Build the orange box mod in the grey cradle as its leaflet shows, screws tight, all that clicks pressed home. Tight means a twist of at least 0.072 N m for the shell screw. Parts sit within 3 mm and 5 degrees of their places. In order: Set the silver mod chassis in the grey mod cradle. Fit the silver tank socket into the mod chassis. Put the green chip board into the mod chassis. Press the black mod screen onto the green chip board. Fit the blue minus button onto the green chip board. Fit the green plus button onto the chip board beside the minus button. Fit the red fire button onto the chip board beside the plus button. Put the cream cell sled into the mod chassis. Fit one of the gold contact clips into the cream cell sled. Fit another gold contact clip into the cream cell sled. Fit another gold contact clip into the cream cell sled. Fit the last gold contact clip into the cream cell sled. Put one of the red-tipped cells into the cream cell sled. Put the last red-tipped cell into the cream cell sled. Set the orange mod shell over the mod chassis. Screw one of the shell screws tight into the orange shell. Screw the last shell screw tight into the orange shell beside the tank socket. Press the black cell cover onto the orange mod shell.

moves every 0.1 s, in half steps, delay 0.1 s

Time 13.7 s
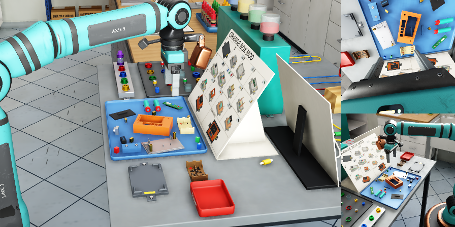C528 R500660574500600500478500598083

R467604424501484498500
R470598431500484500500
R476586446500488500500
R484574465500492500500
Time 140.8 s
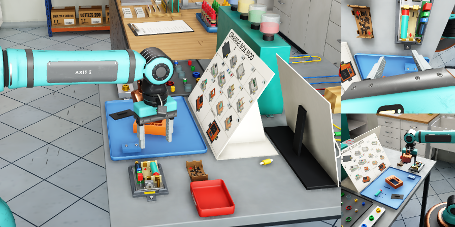C528 R489679543500600500413500450073

R498500643503442500500
R498500643503442500500
R497498644503442500500
R499498646502440501500
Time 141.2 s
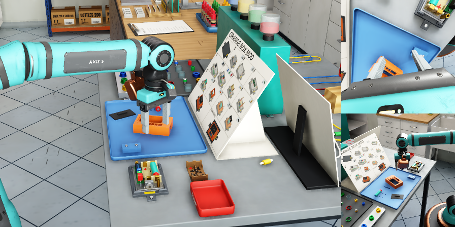C528 R489679567500600500435500424073

R500498644502440501500
R498500643502442501500
R498498643503442500500
R498498643501442498500
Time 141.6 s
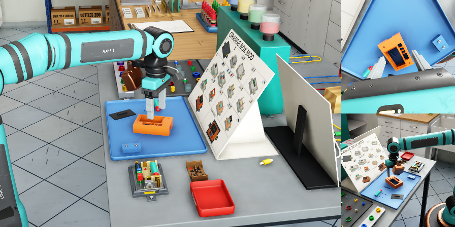C528 R489679588500600499460499408073

R500498641501442498500
R500500637500444500500
R500500621502450501500
R500504601502458501500
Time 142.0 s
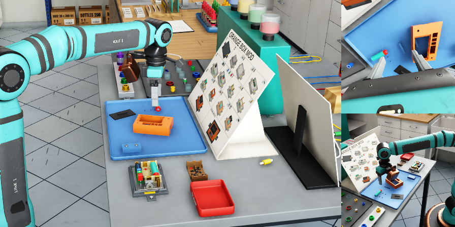C528 R489679612500600499492499400073

R499514570502470501500
R497526543503480500500
R498524522
hold
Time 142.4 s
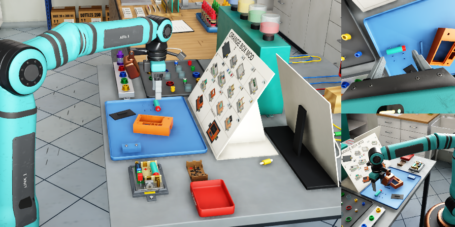C528 R489682626500600499513499401073

R499502502500500500500
hold
hold
hold
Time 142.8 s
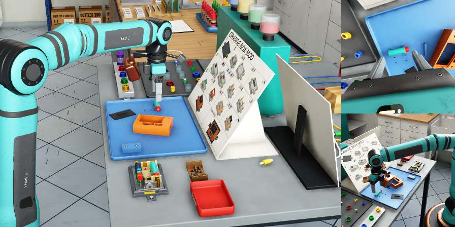C528 R489684628500600500514500401073

hold
R498496496
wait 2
R498518496
R498536496
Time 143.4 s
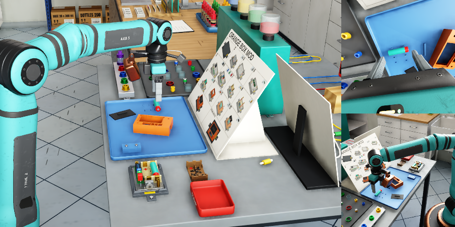C528 R489684628500600500514500401073

R498544496
R500534497
R500518497
hold
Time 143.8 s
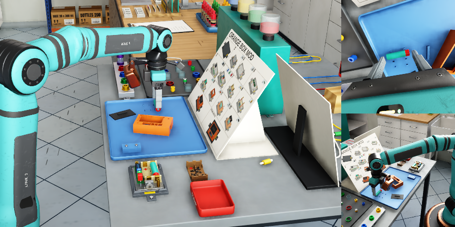C528 R489691627500600500514500401073

hold
R498498499500500500460
R498498499500500500460
R498498499500500500460
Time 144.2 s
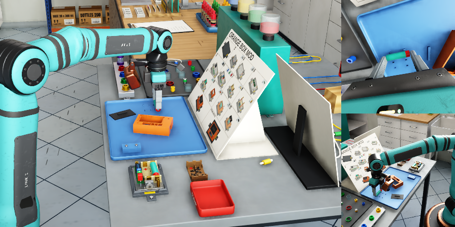C528 R490691627500600500514500401063

R498496499501500498490
R497496498501500498490
R497496498500500500490
hold
hold
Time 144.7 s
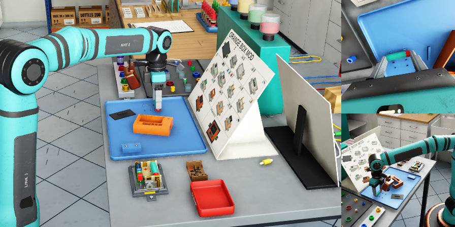C528 R489691627500600500514500401063

hold
R498498499
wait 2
R497470498
R498444496
R497426485501510498500
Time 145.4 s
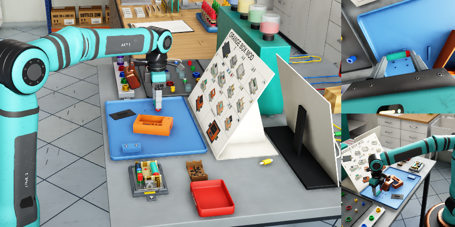C528 R489689627500600500514500401063

R497430468500524500500
R496450444500544500500
R494472422500560500500
R493488408500572500500
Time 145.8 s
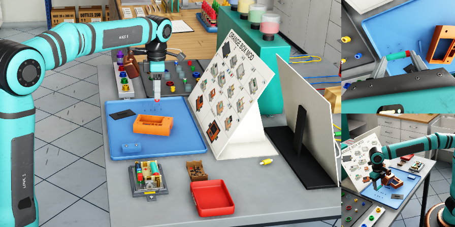C528 R489680623500600500503500400063

R492496403500578500500
R493496401500580500500
R493498401500578500500
R491498400500578500500
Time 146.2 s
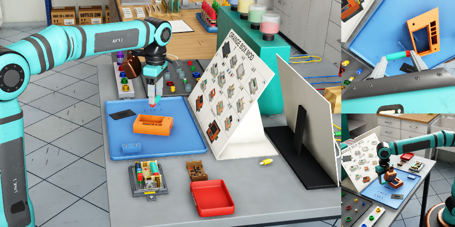C528 R488679606500600500455500411063

R491498400498578499500
R493496401498580499500
R493496401498580499500
R493496401500580500500
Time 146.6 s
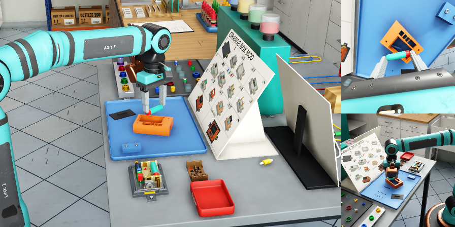C528 R487679590500600500420500440063

R491496400500578500500
R491498400500578500500
R493498401498578499500
R493498401498580499500
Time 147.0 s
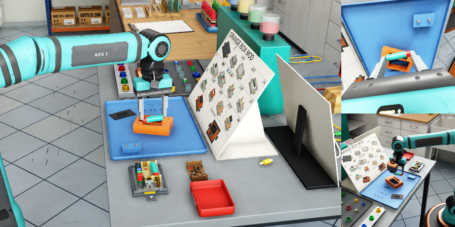C528 R486679573500600501402500481063

R493498401498580499500
R492498403500578500500
R492496403500578500500
R492496403500578500500
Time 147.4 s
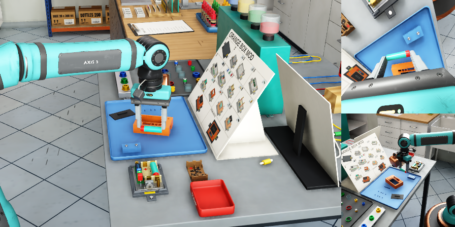C528 R485679559500600500402500522063

R493498401498578499500
R493498401498578499500
R493498401497580500500
R493496404498580499500
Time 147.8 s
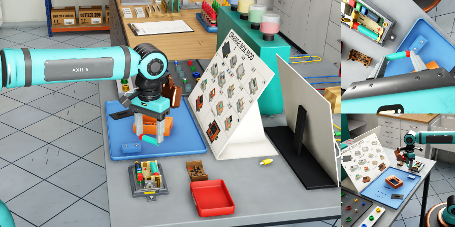C528 R484679542500600501422500563063

R493498404498578499500
R493498408498574499500
R493502414499568502500
R496512434499552502500
